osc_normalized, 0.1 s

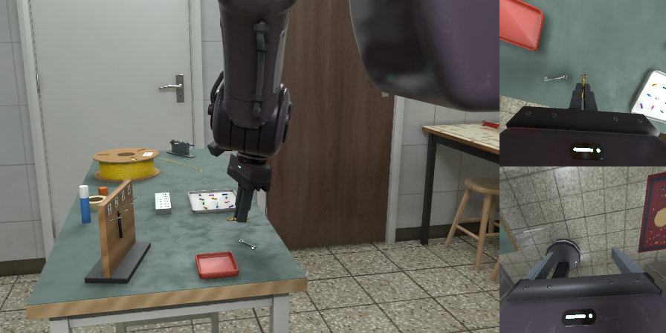R 549 -349 352, 0 0 -100, 0 -100 0, 110. L 632 189 44, 3 19 -98, 94 32 9, 4. Camera -351 287 397, 96 -12 -24, -12 -99 -1

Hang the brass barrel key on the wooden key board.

[0.000, 0.000, 0.000, 0.000, 0.000, 0.000, -1.00, -0.022, 0.044, 0.036, 0.101, -0.003, -0.046, 1.00]
